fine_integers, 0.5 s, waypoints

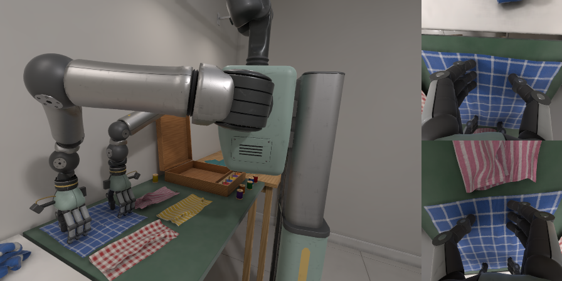R 543 -14 18, -1 1 -100, -95 30 1, 59, tips 0 -40 145, 23 36 146, 0 37 147, -23 36 146. L 591 156 19, -3 0 -100, 96 -27 -3, 59, tips 0 41 145, 23 -37 147, 0 -36 147, -23 -36 147. Base. Camera 40 648 437, 21 -96 -16, -97 -22 5
54296,-1421,1757,18499,-25327,-176,5912,0,-3976,14486,2303,3606,14621,0,3706,14653,-2303,3557,14639,59137,15627,1893,-24880,-18885,399,5873,0,4068,14542,2303,-3668,14701,0,-3576,14690,-2303,-3644,14706,0,0,0

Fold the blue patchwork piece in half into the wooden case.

54269,-1345,1569,18480,-25308,-221,2794,0,-2288,14511,2303,2162,14626,0,2260,14661,-2303,2168,14645,58900,15742,1582,-24777,-18831,534,2691,0,1832,14090,2303,-2051,14498,0,-2033,14486,-2303,-2026,14504,-11,10,3
